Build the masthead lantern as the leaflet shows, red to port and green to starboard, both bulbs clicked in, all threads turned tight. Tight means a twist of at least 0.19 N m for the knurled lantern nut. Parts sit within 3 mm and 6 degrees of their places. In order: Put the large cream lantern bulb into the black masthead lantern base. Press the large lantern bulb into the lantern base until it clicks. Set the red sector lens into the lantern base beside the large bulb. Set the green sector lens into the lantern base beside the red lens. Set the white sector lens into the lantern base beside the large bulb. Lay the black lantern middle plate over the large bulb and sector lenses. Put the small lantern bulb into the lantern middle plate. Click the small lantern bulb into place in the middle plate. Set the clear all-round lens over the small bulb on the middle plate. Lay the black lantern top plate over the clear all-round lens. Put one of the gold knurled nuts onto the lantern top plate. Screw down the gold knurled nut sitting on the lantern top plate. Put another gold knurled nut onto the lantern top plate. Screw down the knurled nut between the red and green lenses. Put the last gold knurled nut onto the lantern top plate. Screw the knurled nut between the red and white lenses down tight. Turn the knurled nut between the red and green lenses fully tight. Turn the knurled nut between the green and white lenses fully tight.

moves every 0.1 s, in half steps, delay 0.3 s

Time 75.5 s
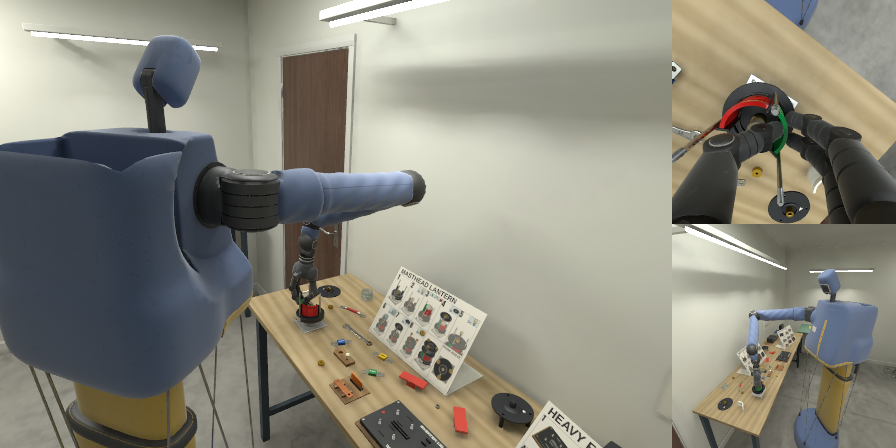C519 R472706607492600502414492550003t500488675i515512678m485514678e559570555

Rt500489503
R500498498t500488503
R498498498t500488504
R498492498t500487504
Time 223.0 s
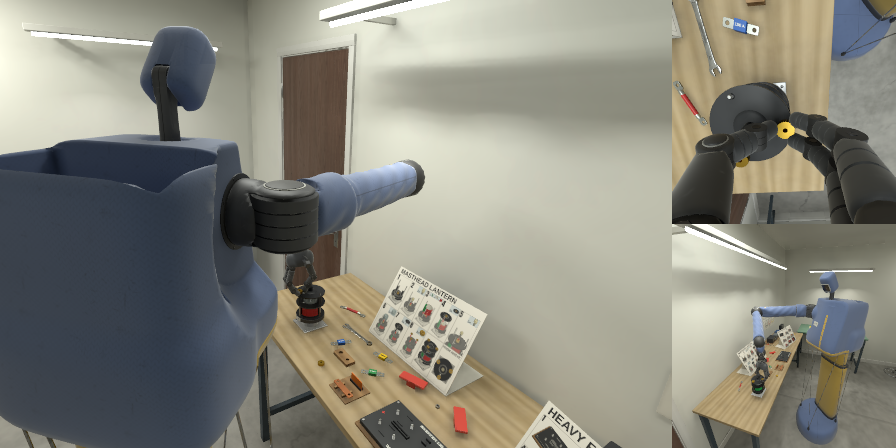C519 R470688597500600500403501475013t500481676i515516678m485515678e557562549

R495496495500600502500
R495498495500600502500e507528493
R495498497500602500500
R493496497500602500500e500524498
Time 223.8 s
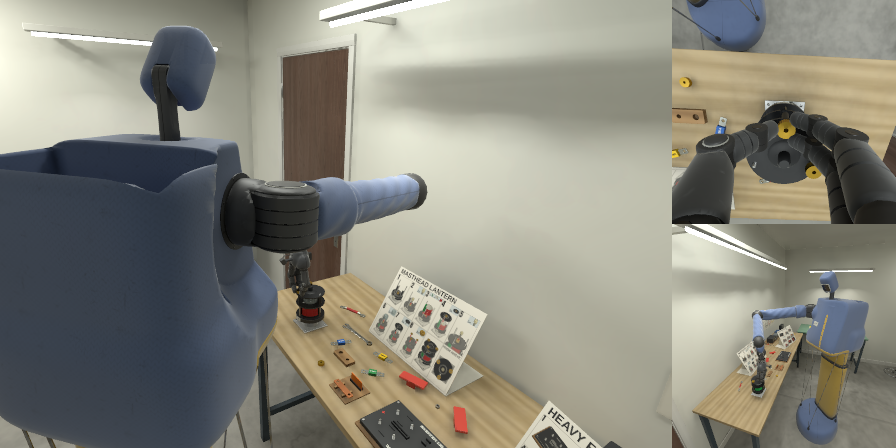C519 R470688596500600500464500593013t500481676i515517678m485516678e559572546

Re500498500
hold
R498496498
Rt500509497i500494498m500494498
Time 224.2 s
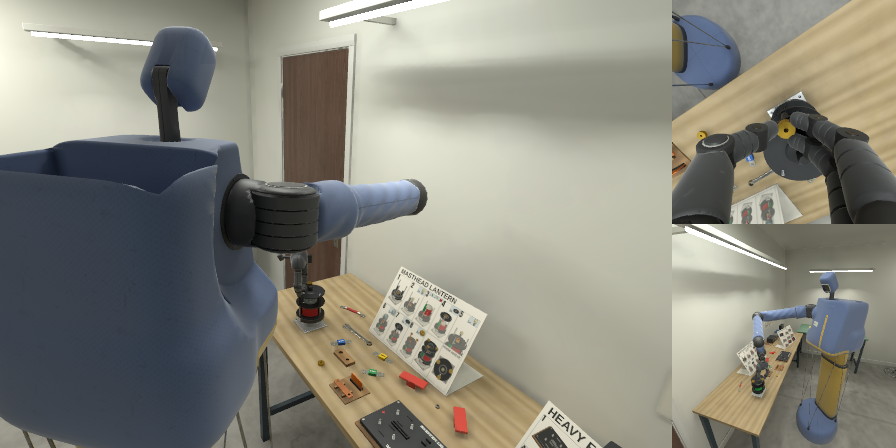C519 R470688596500600500506500600013t500481676i515517678m485516678e560575546

R498494498t500504498i500497499m500497499e502494500
R498490498t500499500i500501500m500501500e502478502
R496488499500476500500t500498500i500502500m500502500e494456509
R496488499500444500500t500497500i500503500m500503500e495458507
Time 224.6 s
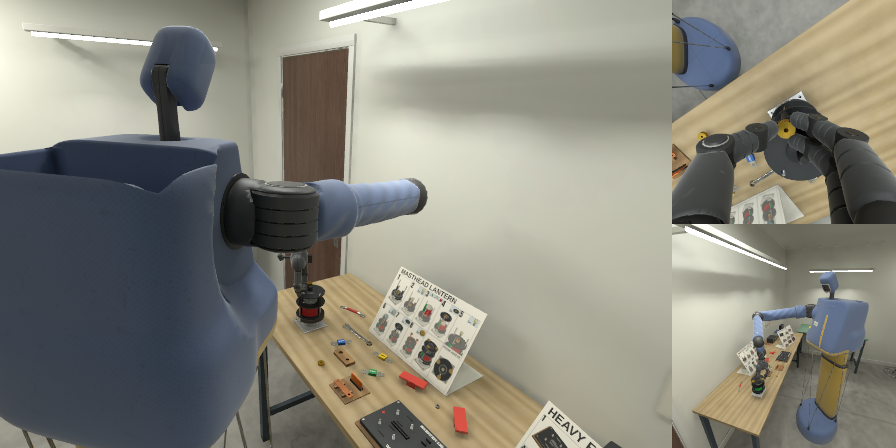C519 R470688596500600500506500600014t500481676i515517678m485516678e560574546

R498490498500424500500t500497500i500504500m500504500e497468505
R499494496500414498500t500497500m500504500e498478502
R500492498500406498500m500504500
R498492500500400498500
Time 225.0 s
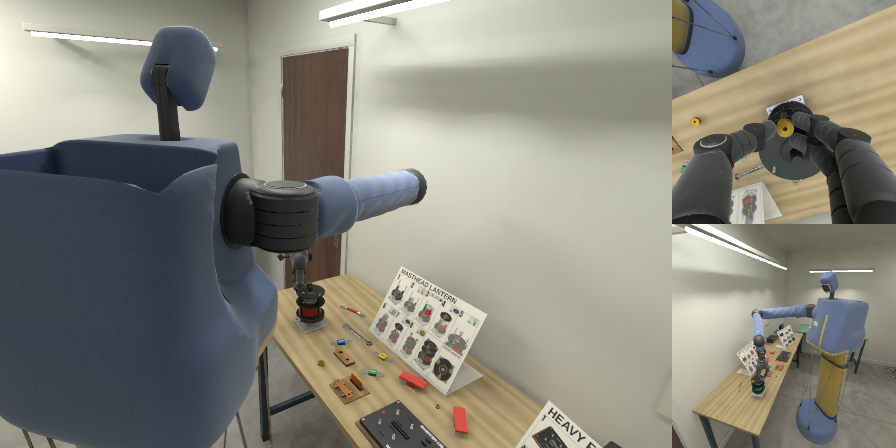C519 R470687596500600500473500596020t500478677i515520678m485520678e559566548

R498494500500398500500t500499500i500501500e497472505
R498496498500398500500
R498496498500400498500
R498498500500400498500e493472505
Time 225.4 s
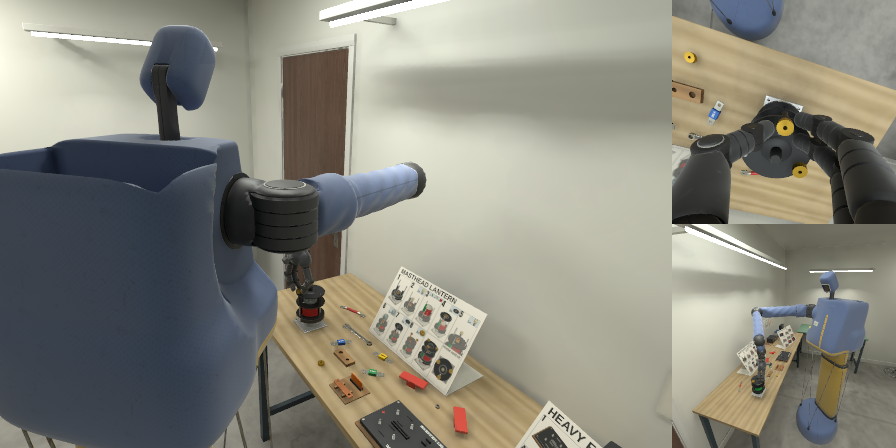C519 R470686596500600500417500556025t500476677i515523678m485523678e557560549

R498498500500400498500
R498496500500404498500e494488503
R498496498500408498500
R498498498500406500500
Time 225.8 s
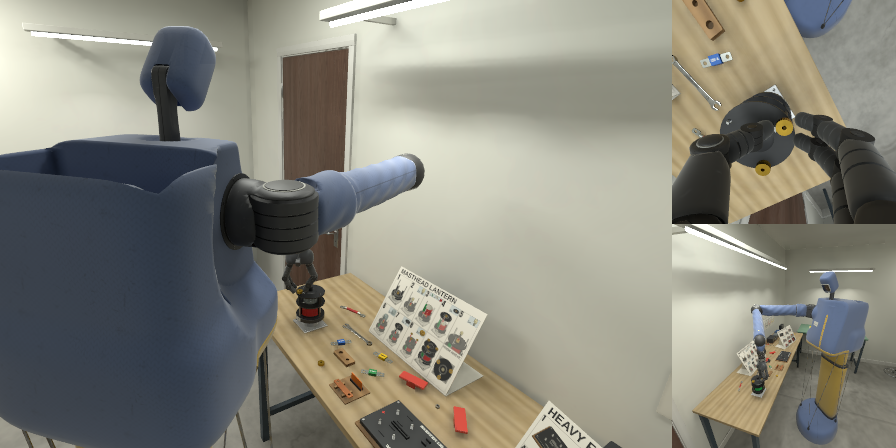C519 R470686597500600501401501488026t500475677i515523678m485524678e556554550

R496498499500402500500
R496496499500400498500e487472506
R496496499500398498500
R496496499500398498500
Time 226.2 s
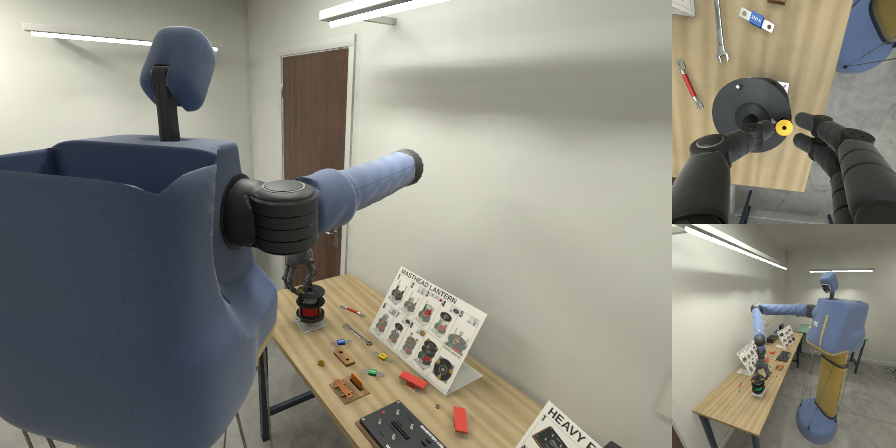C519 R470686597500600501431500428026t500475677i515523678m485524678e555551550

R496496499500398498500e485472507
R498498498500400498500
R496496499500398500500e485468505
R495498497498396500500
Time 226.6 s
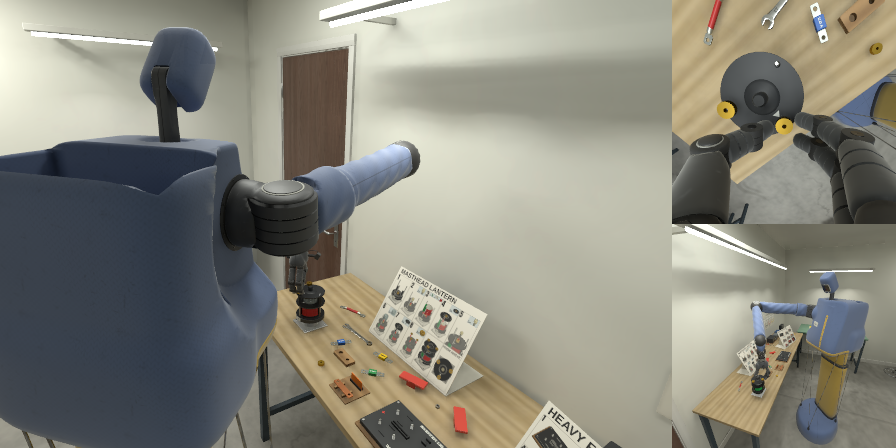C519 R470686597501600501497501400026t500475677i515523678m485524678e551545552

R497496496500394498500e481464506
R497498496500394498500
R496498499500394498500
R496500499500394500500e477470506
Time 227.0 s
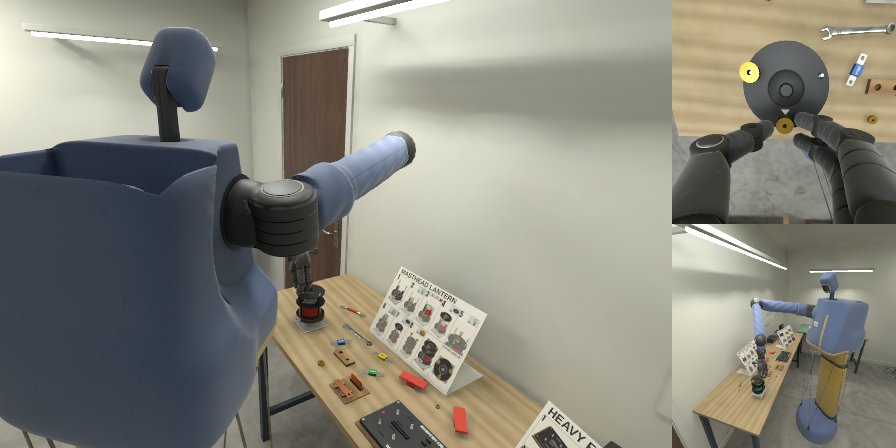C519 R470686597500600500566500425026t500475677i515523678m485524678e547537553

R497504496500394500500t500502500i500498500m500498500
R497504496500394500500t500505500i500495500m500495500
R497506496500394498500t500505500i500495500m500495500e469474510
R498504498500414498500t500505500i500495500m500495500
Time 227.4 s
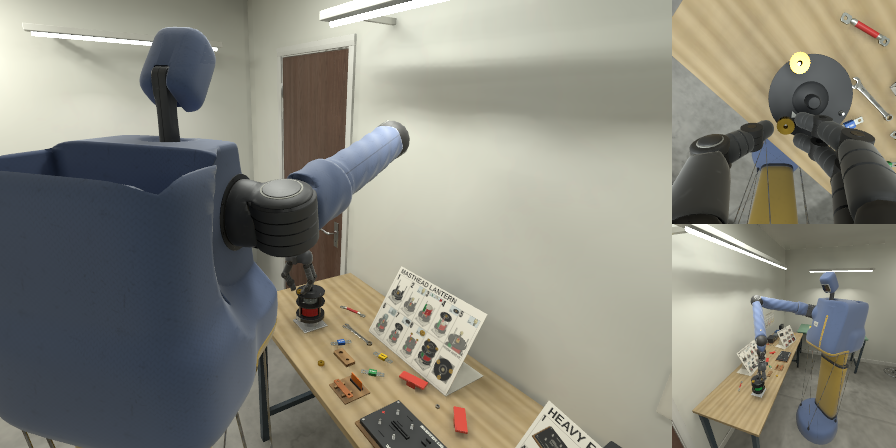C519 R469686597500600501600500491026t500475677i515523678m485523678e542530555

R498504498500454500500t500505500i500495500m500495500e496504503
R500502498500486500500t500500499i500499500m500495500
Rt500503499i500497499m500498499e514516497
R498500498500518500500t500507497i500495498m500496498e520534498
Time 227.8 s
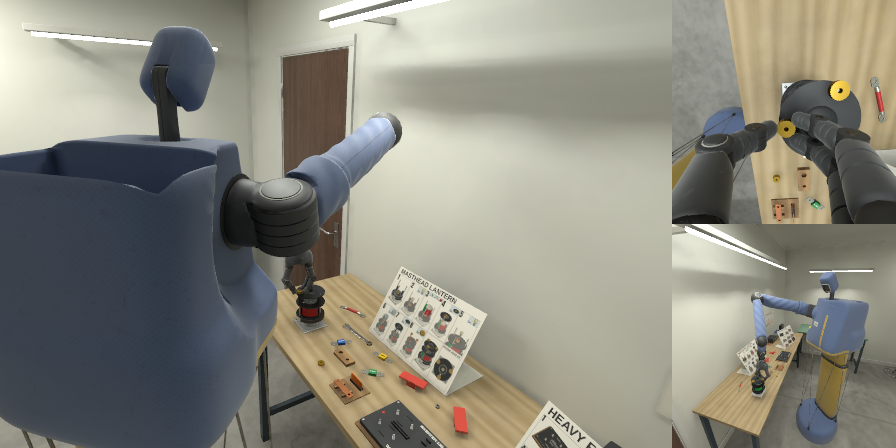C519 R469688596500600500588499547016t500481677i515519679m485518678e537526556

R496500499500556500500t500509497
R498500498500586500500i500495498m500495498
R498498498500600500500t500509497i500494498
R500498498500604502500t500510497m500494498
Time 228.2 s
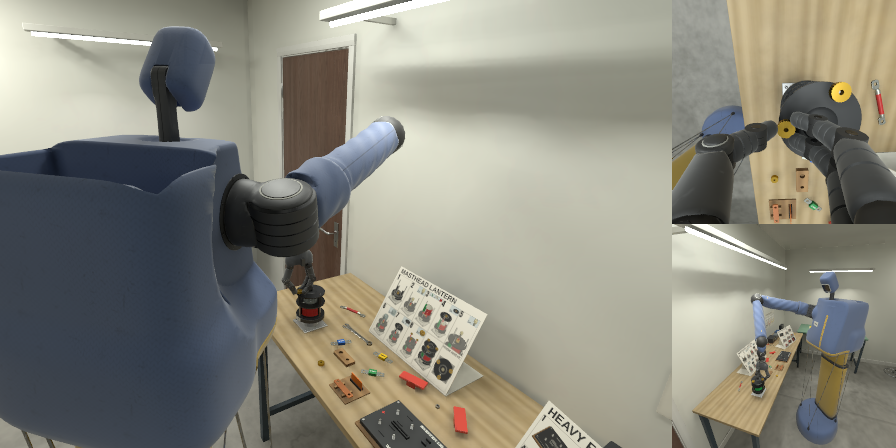C519 R469688597500600500594500533014t500481676i515517678m485517678e541531555

R500498498500606502500i500494498
R500498498500606500500e519536494
R499498496500606500500t500510496
R497498496500604500500
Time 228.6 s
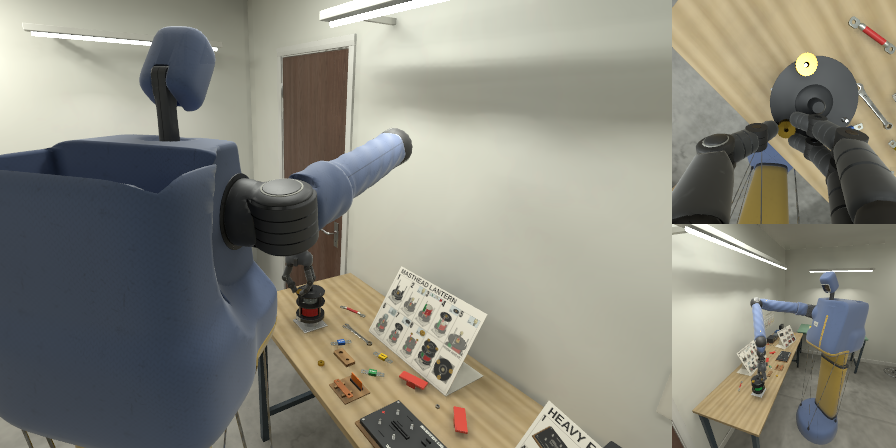C519 R469688597500600500592500461013t500481677i515517678m485516678e548540553

R499498496500602500500
R499498496500602500500e513534495
R499498494500602500500
R497498494500602500500
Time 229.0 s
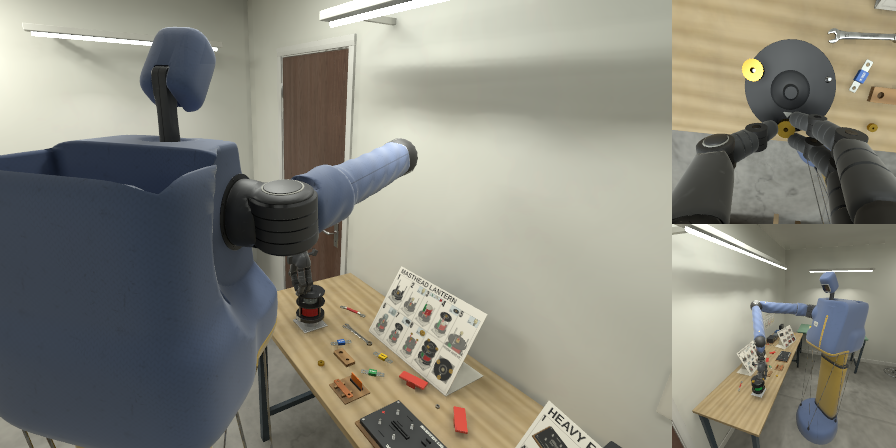C519 R470688597500600500541500409013t500481677i515516678m485516678e551547552

R497498494500602500500e513534494
R497498494500600500500
R497498494500596500500e506518497
R497498494500594500500e506514497
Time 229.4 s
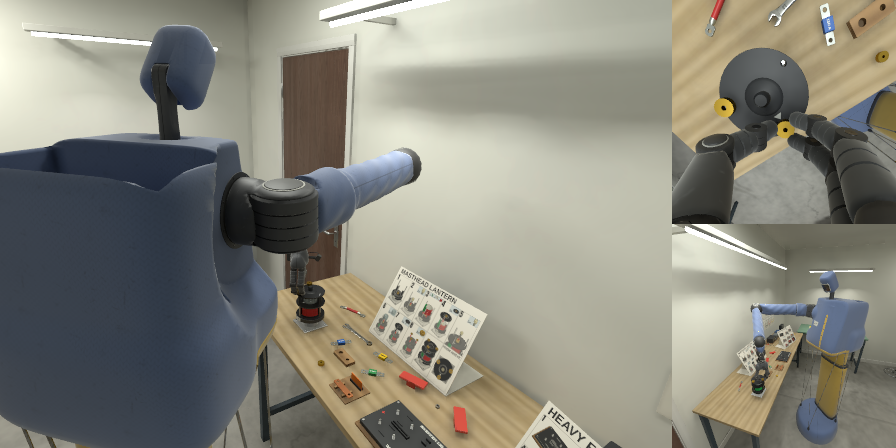C519 R470688597500600500470500405013t500480677i515516678m485516677e554553551

R495498495500594500500
R495498495500596502500
R495498495500600502500e511530494
R495498495500602500500
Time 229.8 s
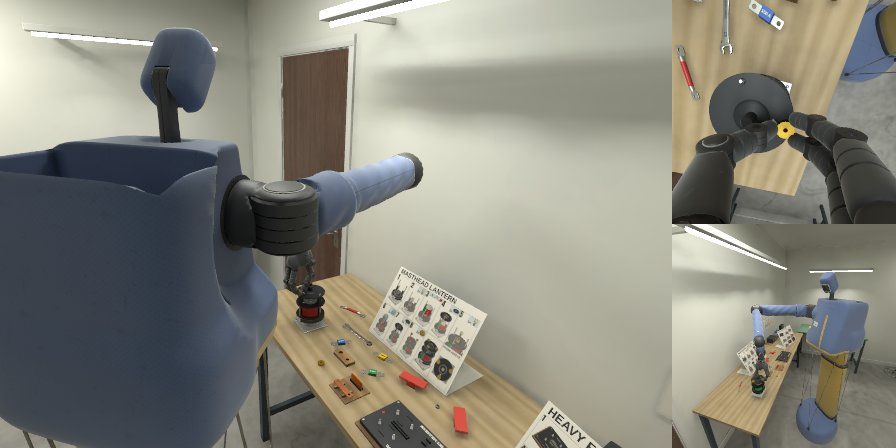C519 R470688597501600500416501446013t500480677i515516678m485516678e556557550

R495498497500602500500
R495498497500600502500e507530495
R495498497500602502500
R495496497500602500500
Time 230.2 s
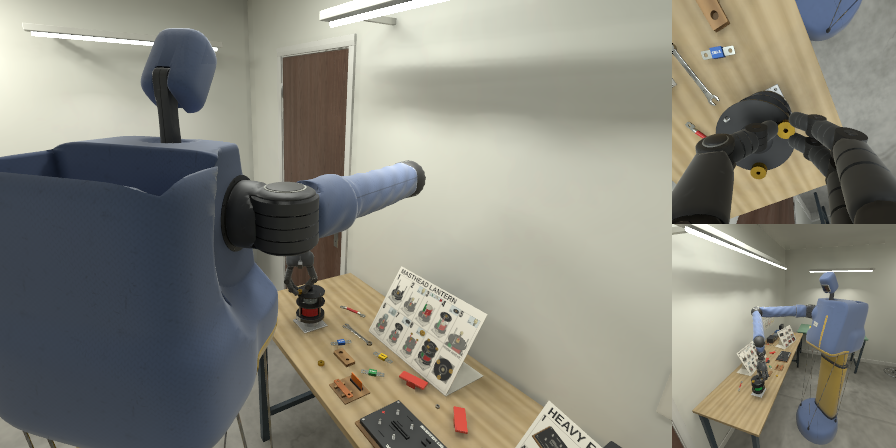C519 R470688597501600500401501515013t500481676i515516678m485516678e557563548

R495498497500602500500e503528495
R493498497502600500500
R496496499502602500500
R496498499500602502500e507526493
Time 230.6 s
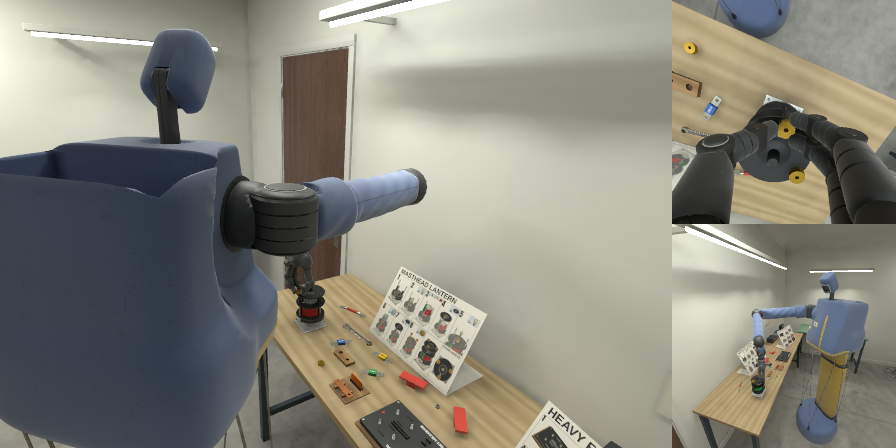C519 R470688596500600500436500577013t500481676i515516678m485517678e559568547

R496496499500582502500
R498498498502546500500
hold
hold
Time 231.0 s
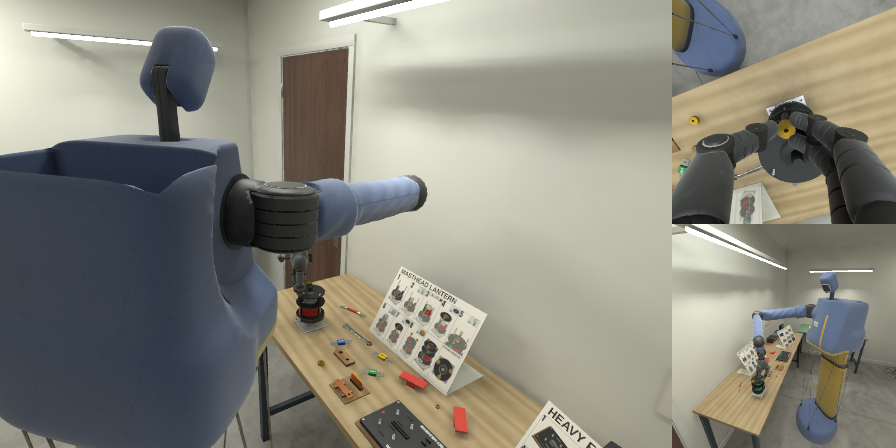C519 R470688596500600500499500600013t500481676i515516678m485517678e560573546

hold
R498492498t500505498i500497499m500496499e498488502
R498490498500494500500t500501500i500499500m500499500e499468504
R498488500500466500500t500499500i500501500m500501500e495458507
R498488500500438500500t500497500i500502500m500503500e493462507
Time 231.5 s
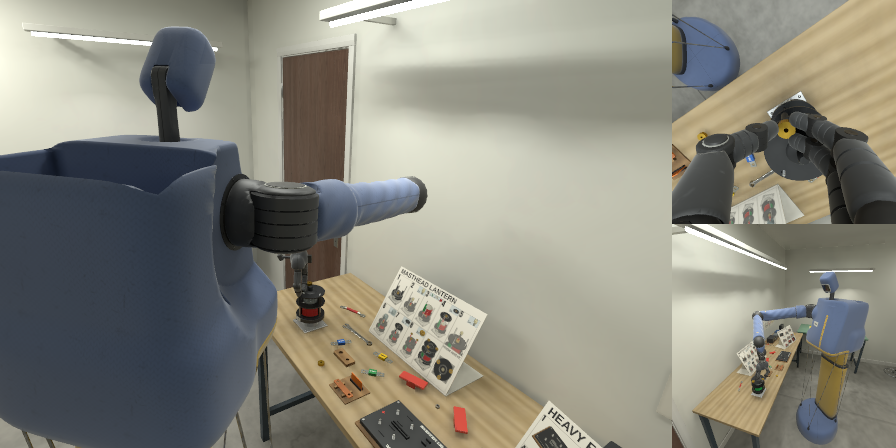C519 R470688596500600501506499600013t500481676i515516678m485517678e559572546

R498488498500420498500t500497499i500504499m500504499e495470505
R498492498500410498500t500496500i500506500m500505500e495476505
R500492498500402498500t500497500e495474505
R500492498498400498500e495474505
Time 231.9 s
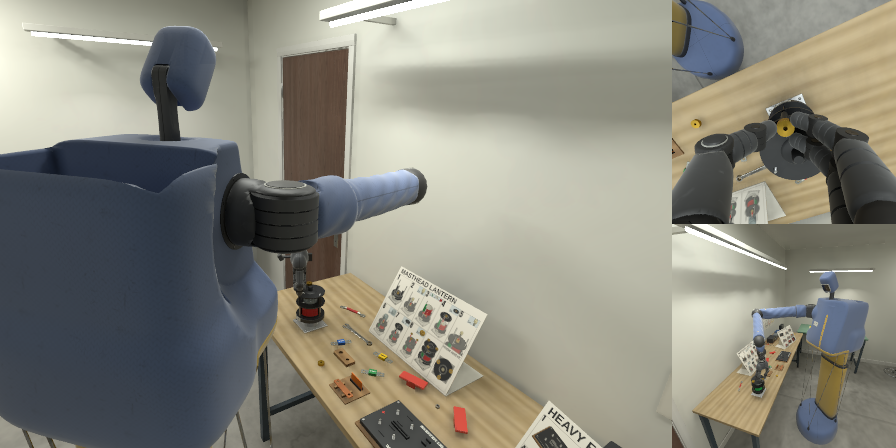C519 R470687596500600501477499597018t500479677i515518678m485519678e558564548

R498494500498400500500
R498500498500398500500e494476503
R498496500500398500500
R498496498500398498500
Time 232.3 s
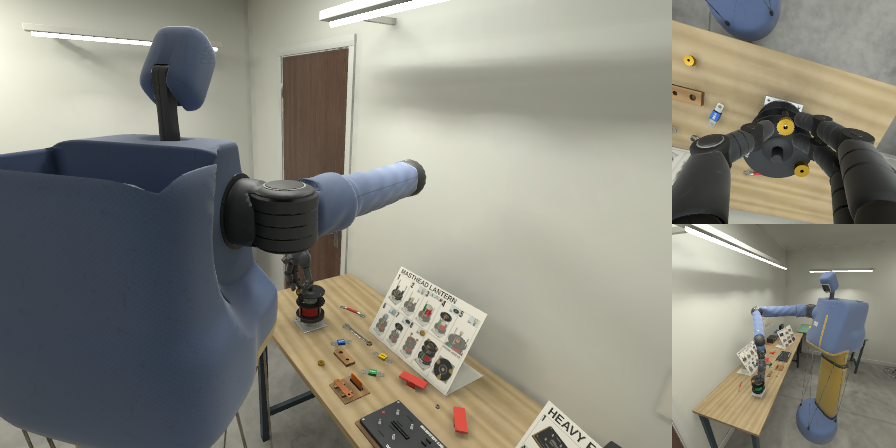C519 R470686596500600500419500559025t500475677i515523678m485523678e557559549

R498498498500402498500
R498498498500406498500e494494503
R496496501500410500500
R496496501500406500500
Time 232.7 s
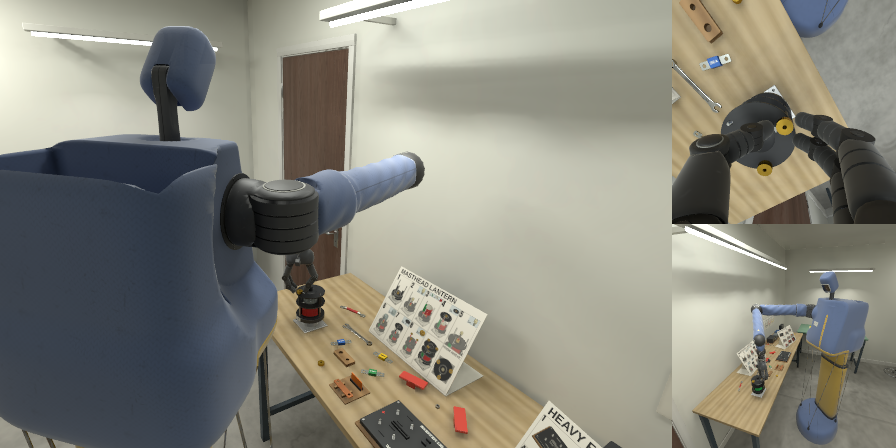C519 R470686597500600500400500490026t500475677i515523678m485523678e555553550

R498496500500400498500e487470506
R498498498500398498500
R496496499500398498500e485468507
R496496499500400500500
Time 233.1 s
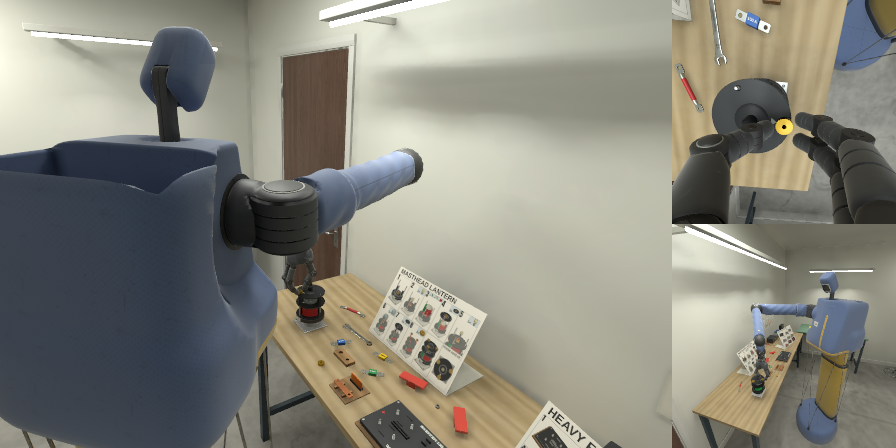C519 R470686597500600500428500430026t500475677i515523678m485523678e553549551

R496498499500398500500e487470505
R497498496500398498500
R495496497500398498500
R496496499500396500500e477468508
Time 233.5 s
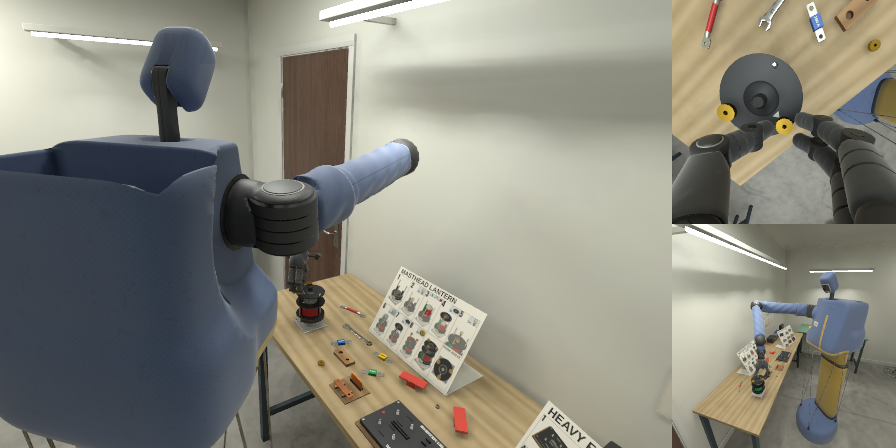C519 R470686597500600500493500400026t500475677i515523678m485523678e550543552

R495498497500394500500
R495496497500394500500
R495500497500394498500e477470506
R498502498500394498500
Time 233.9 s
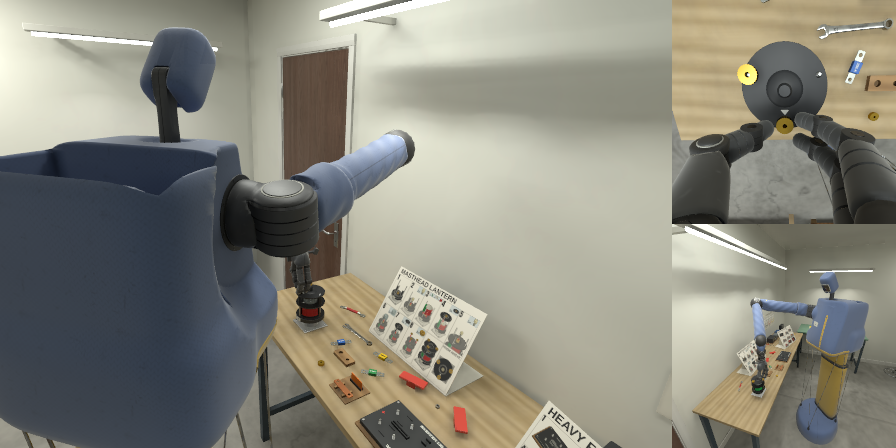C519 R470686597500600500563500422026t500475677i515523678m485523678e546535554

R498504498500394498500t500504500i500496500m500496500e473468507
R497504496500394500500t500505500i500495500m500495500
R497504496500394500500t500505500i500495500m500495500
R497506496500424500500t500505500i500495500m500495500
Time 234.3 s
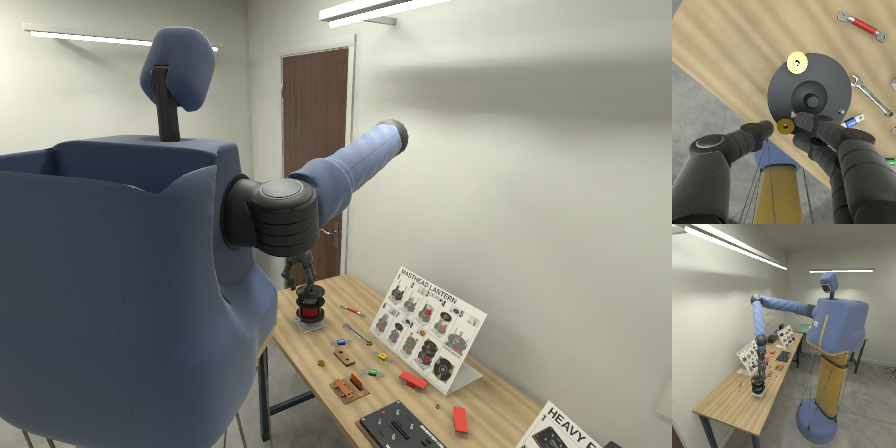C519 R469687597501600500599499487026t500475677i515523678m485523678e540528555

R498504498500466500500t500502500i500499500m500495500e500506502
Ri500498499m500499499
Rt500504498i500496498m500497498e508516500
R498498500500530500500t500508497i500493498m500495498e522538498
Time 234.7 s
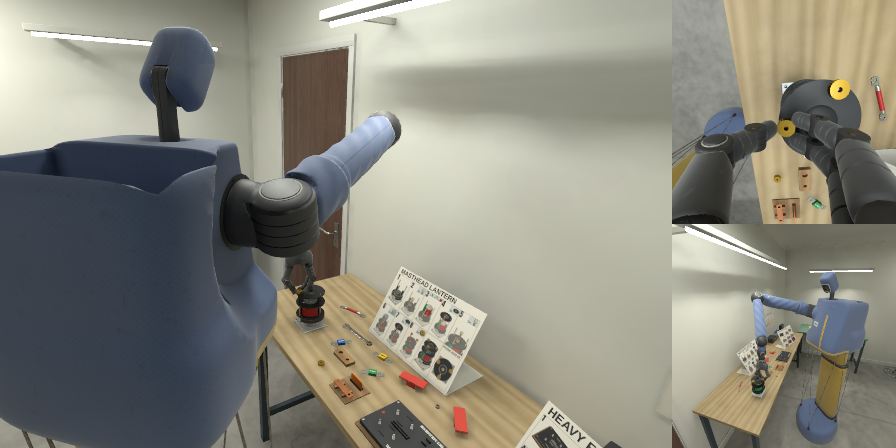C519 R469688596500600500588500547015t500481677i515519679m485518678e536525556

R498498500500568500500t500510496i500493498m500493498
R498498500500594500500
R498498500500604500500
R498498500500606500500t500510496
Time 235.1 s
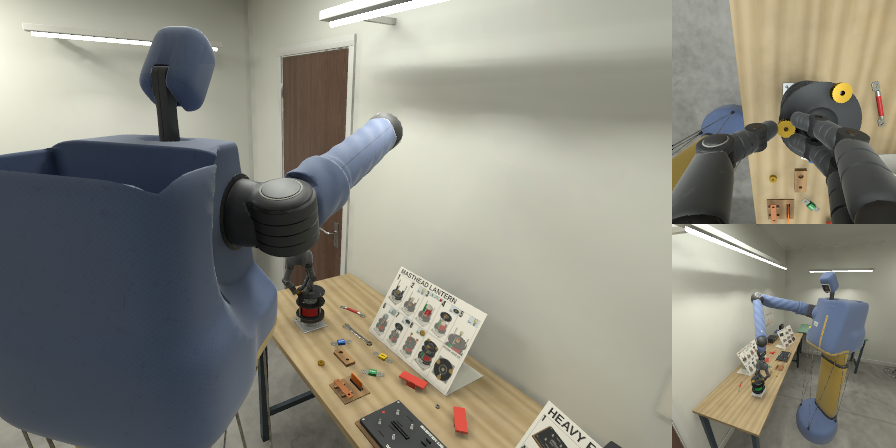C519 R469688596500600500594500535014t500481676i515517678m485517678e541530555

R500498498502606500500e525540493
R500498498502608500500
R500498498500606500500
R500498498500602502500e521538492
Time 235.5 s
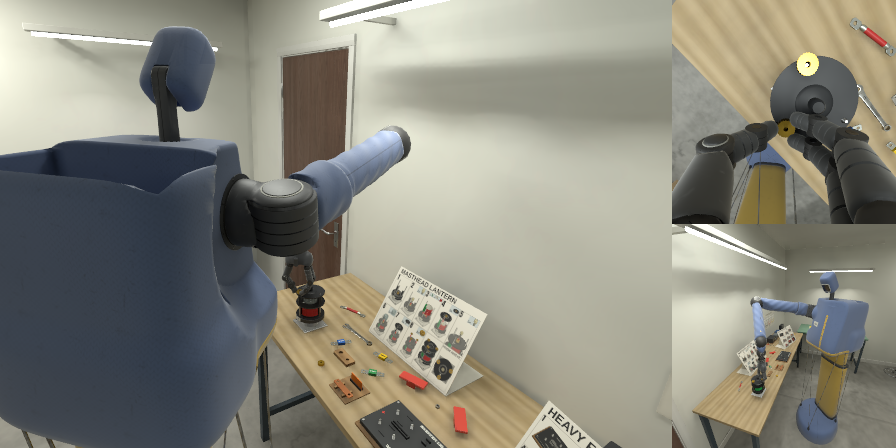C519 R469688597500600500593500463013t500481676i515517678m485516678e546538554

R500498498500602500500
R499498496500602500500
R499498496500602500500e517536493
R499498496500600500500
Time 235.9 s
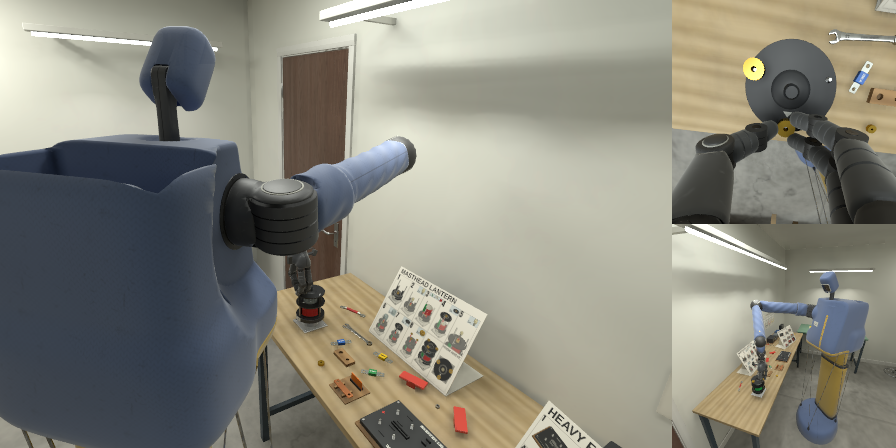C519 R469688597500600500543500410013t500481676i515517678m485515678e551546552

R499498494500600500500
R499498494500600500500e513532494
R499498494500596500500
R497498494500592500500e507514497
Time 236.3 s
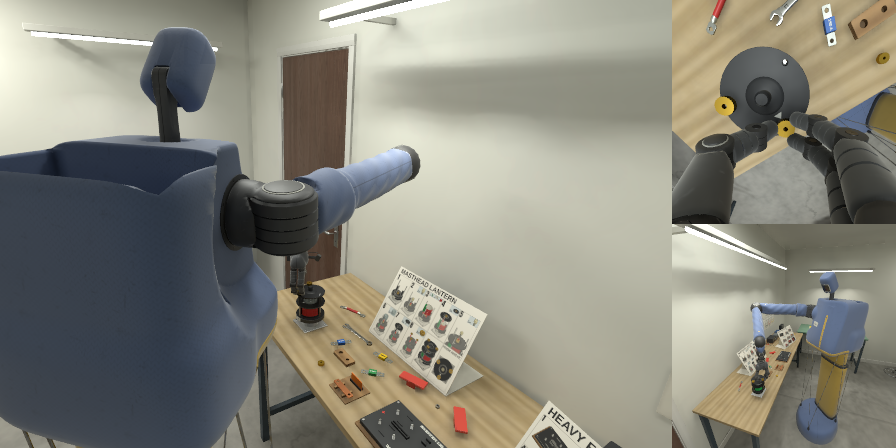C519 R470688597500600500472500404013t500481676i515517678m485515678e554553551

R497498494500594500500
R497498494500596500500e507520497
R497498494500600502500
R497498493500602502500e511528494
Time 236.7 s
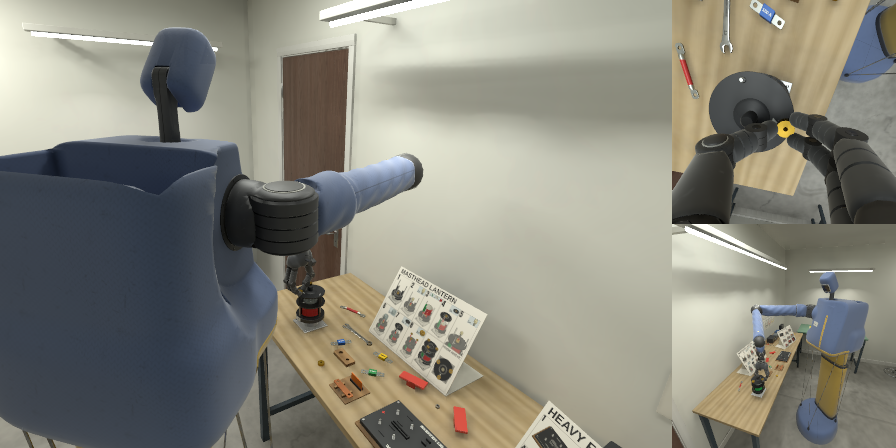C519 R470688597500600500417500444013t500481676i515516678m485515678e555556550

R497498493500602500500e507532495
R495496495500602500500e504528497
R493498495500602500500
R493498495500602502500
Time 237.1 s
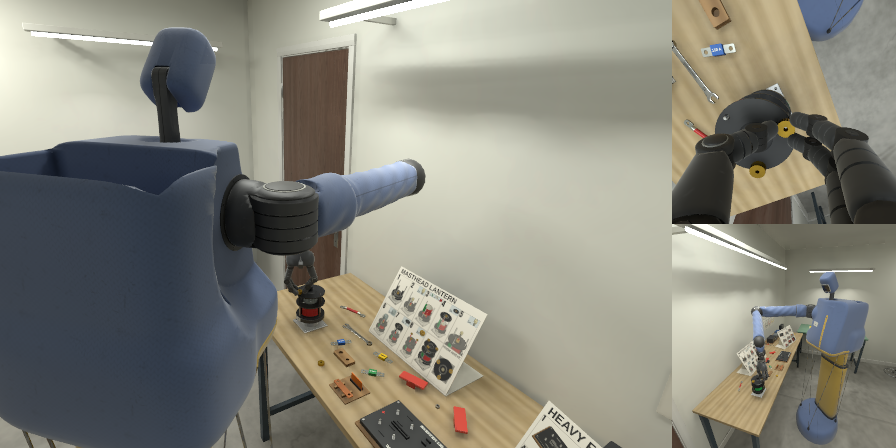C519 R471688597500600500401500513013t500481676i515517678m485516678e557562549

R493498495500600502500e507530493
R493498497500600500500
R493496497500602500500e503524495
R493498497502598500500
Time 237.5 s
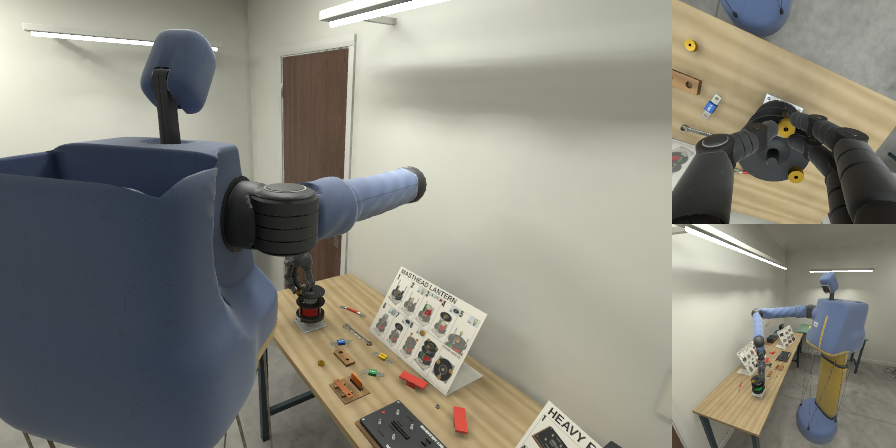C519 R470688596500600500435500576013t500481676i515517678m485516678e559568547

R494496499502568500500
R496496499500530500500
hold
hold
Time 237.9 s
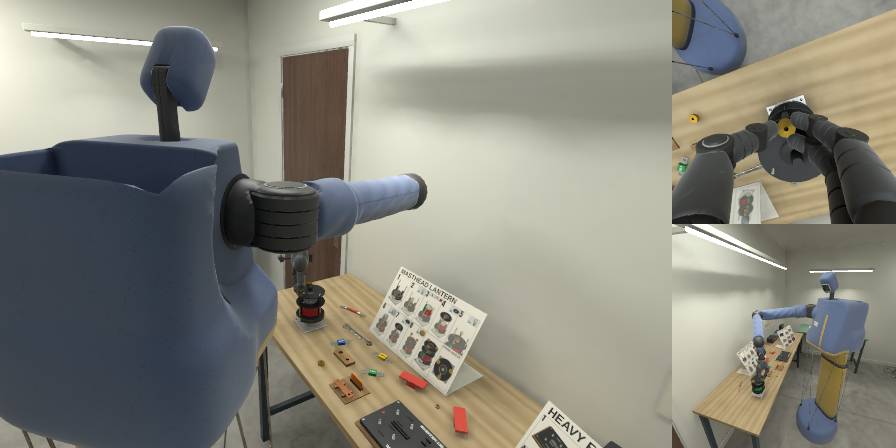C519 R470688596501600500499500600013t500481676i515517678m485516678e559572547

hold
R496494499t500508497m500495498e504484499
R496490499502494500500t500503499i500498499m500498499e499466504
R496488499502468500500t500499500i500501500m500501500e495456507
R496488499500438500500t500498500i500502500m500502500e497462505
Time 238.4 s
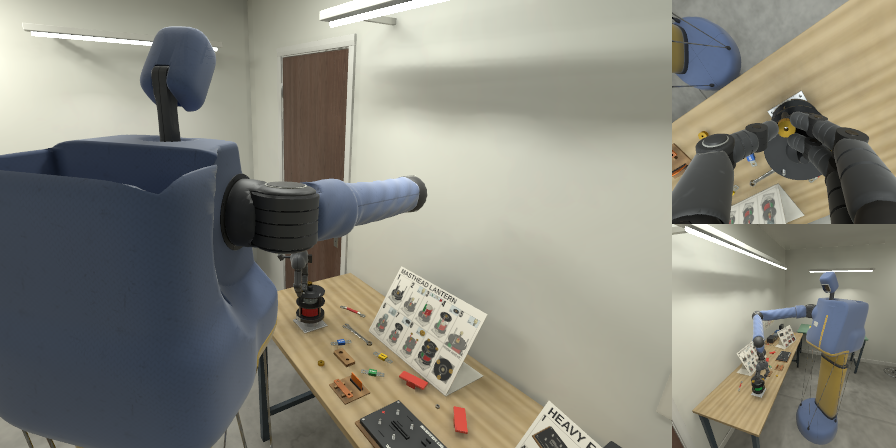C519 R470688596500600500506500600013t500481676i515517678m485516678e559571547

R498490498498420500500t500497500i500503500m500503500
R500492498500410498500t500496500i500505500m500504500
R500490500500404498500m500504500
R500494498500400498500t500498500i500503500m500504500
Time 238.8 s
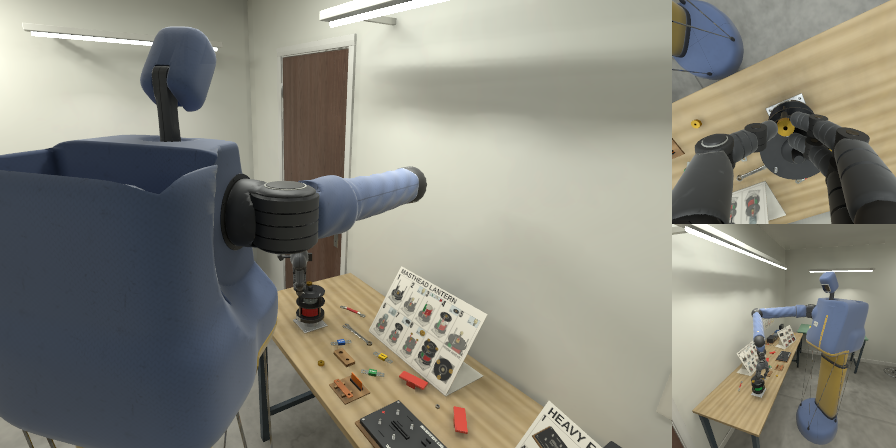C519 R470687596500600501476500597016t500480676i515518678m485517678e558564548

R498496500500398500500m500503500e489462506
R498496500500400498500t500499500i500501500
R498496500500404498500
R498498498498408498500m500501500
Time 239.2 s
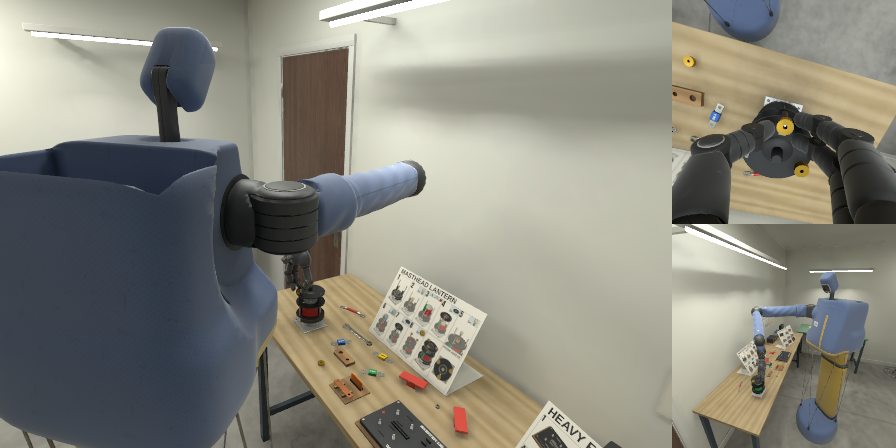C519 R470686596500600501420500559024t500476676i515523678m485522678e557558549

R498498498500406500500e498496500
R498496500500402500500
R498496498500400498500
R496496499500398498500e489472506
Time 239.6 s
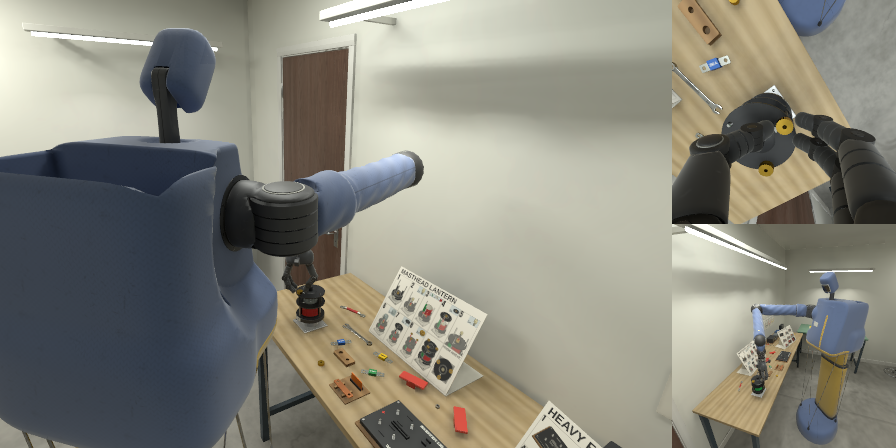C519 R470686597501600500400501495026t500475676i515523678m485523678e555553550

R496498499500398498500
R496498499500400500500e489470504
R496498499500400500500
R498496498500398498500
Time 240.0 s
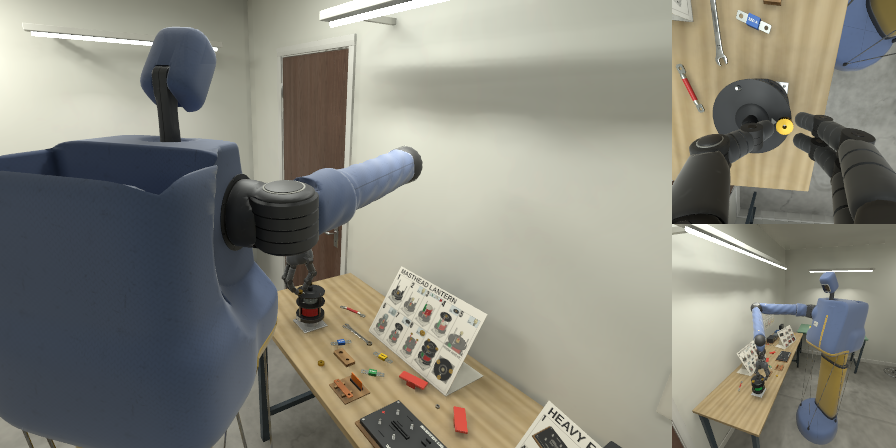C519 R470686597500600500428501430026t500475676i515523678m485524678e553548551

R498496498500398498500e481468508
R496498499500398498500
R496496499500396500500
R495498497500394500500e481468506
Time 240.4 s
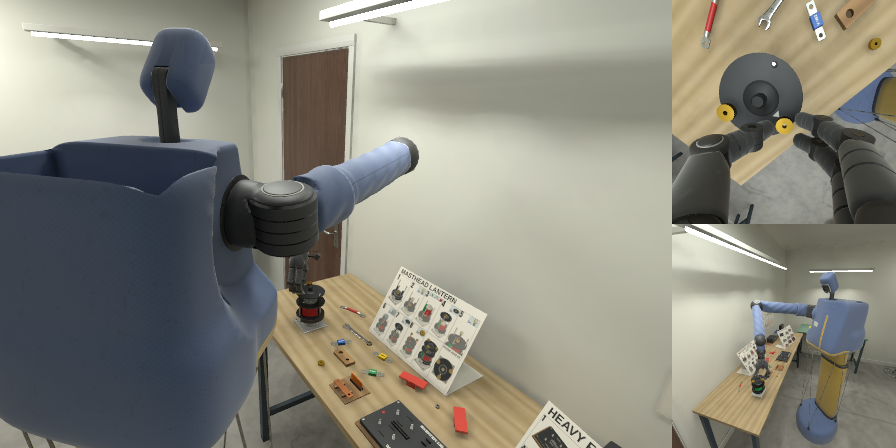C519 R470686597501600500493500400026t500475676i515523678m485524678e549541553

R495496497500394500500
R497496496500394498500
R497498496500394498500e473470507
R498502498500394498500
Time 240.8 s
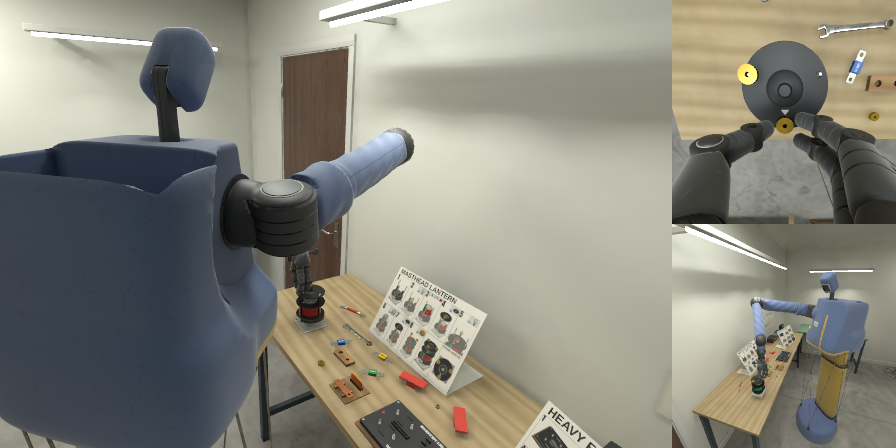C519 R470686597500600500563500422026t500475676i515523678m485524678e545533554

R496504499500394500500t500504500i500496500m500496500
R498506498500394500500i500495500m500495500e471472507
R499506496500396498500t500505500i500495500
R498504498500424498500t500504500i500495500m500495500
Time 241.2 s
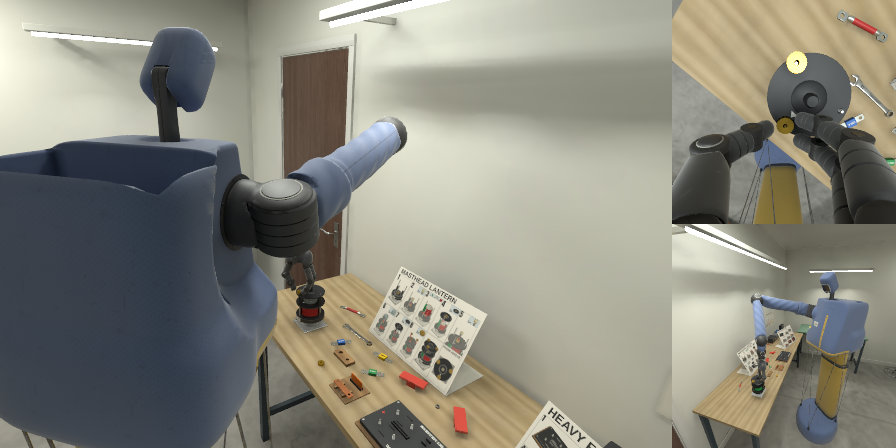C519 R469687597501600500599499487026t500475676i515523678m485524678e539527555

R498502498500466500500t500499500i500495500m500495500e504512501
Ri500499500m500495500
Rt500503499i500498499m500499499
R497500496500530500500t500508498i500495498m500497498e526536497
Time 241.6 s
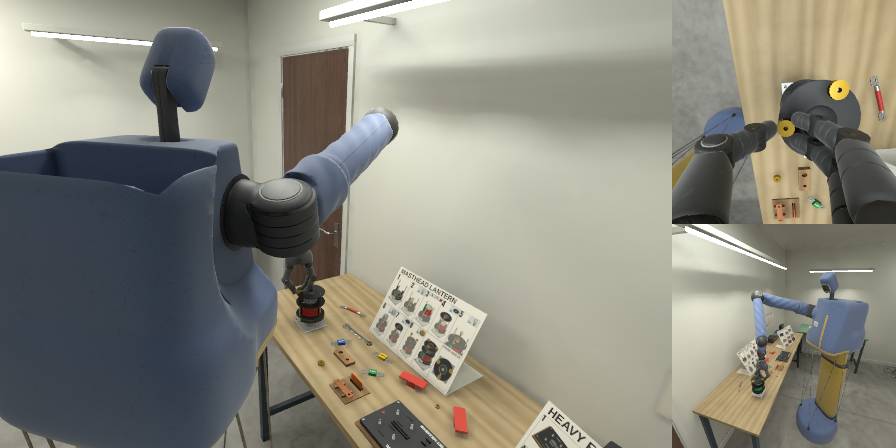C519 R469688597501600500588499547016t500480677i515518678m485518678e534523557

R495500497500568500500t500510497i500494498m500496498
R498498498500594500500i500494498m500494498
R498498500500604500500t500509497i500493498m500493498
R498498498500608500500e526544495
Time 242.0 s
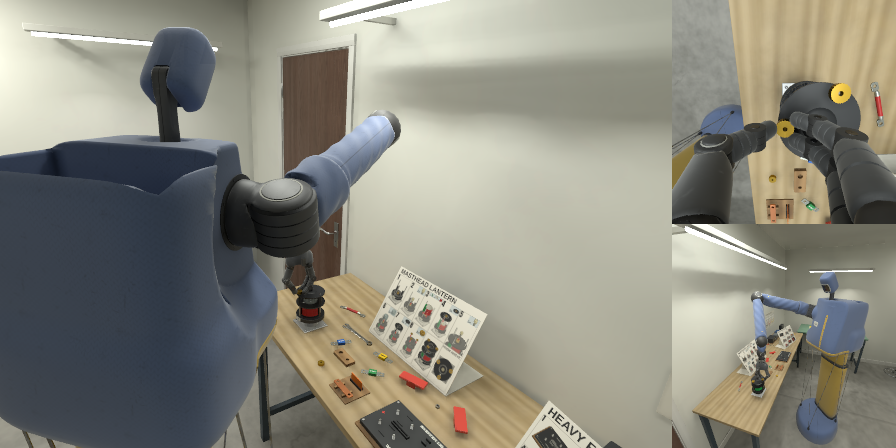C519 R469688596500600500594500535014t500481676i515517678m485517678e539529556

R498498498502608500500
R498498498502606500500
R500498498500606502500e527540491
R500500498500606502500
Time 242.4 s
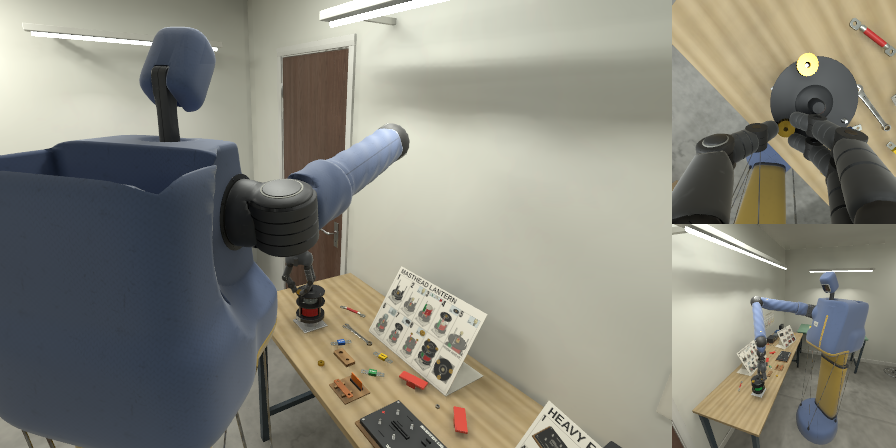C519 R469688597500600500593500463013t500481676i515516678m485516678e545537554

R498498498500604500500
R497498496500602500500e515538495
R499500496500602500500
R499498496500602500500
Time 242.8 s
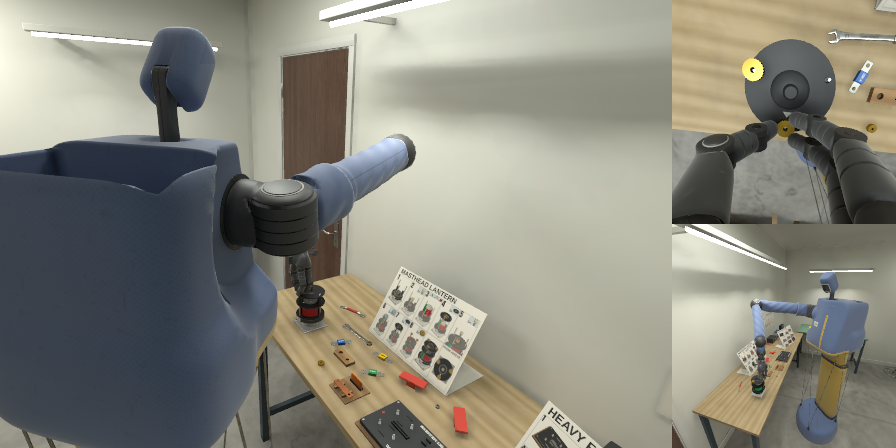C519 R470688597500600500541500409013t500481676i515516678m485516678e550544553

R499498496500602500500e515536493
R497498496500602500500
R497500496500602500500e515534493
R497498496500600502500
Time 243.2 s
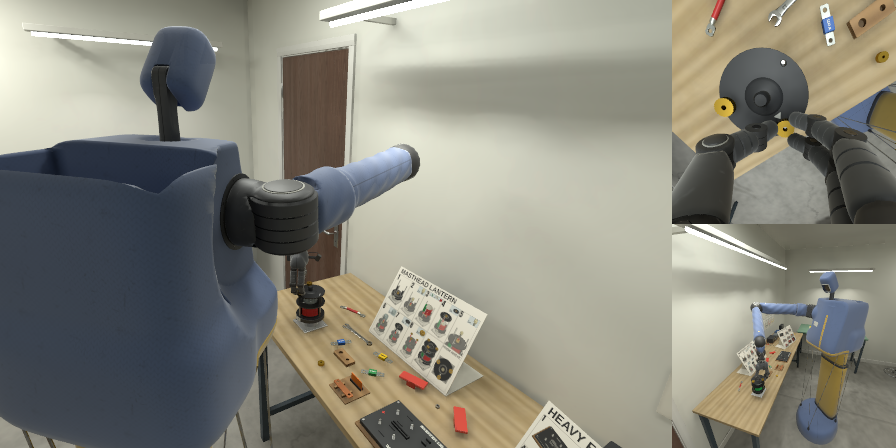C519 R470688597500600500470500405013t500481677i515516678m485516678e553551551

R497498494500596502500
R497498494500592500500
R497498496500594500500e500502500
R497498496500598500500
